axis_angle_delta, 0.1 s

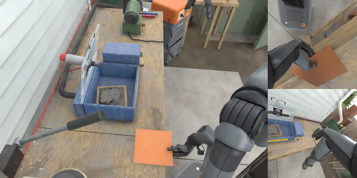R 504 -119 1391, 0 0 -100, 100 0 0, 96, tips 17 -13 122, 29 106 123, 6 107 125, -18 107 121. L 247 207 824, 65 67 -35, 24 25 94, 23, tips 17 -28 123, 25 -66 124, 6 -68 124, -14 -67 121. Camera 13 688 1843, 50 -45 -74, -64 -77 2

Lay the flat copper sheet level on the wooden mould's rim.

right position: 0.0 0.0 0.0
left position: 0.6 0.5 0.0; rotation: 0.79 -0.56 0.24 0.1; gripper: 1.7; thumb: 0.0 -0.2 0.0; index: 0.0 0.4 0.0; middle: 0.0 0.4 0.0; ring: 0.0 0.5 0.0
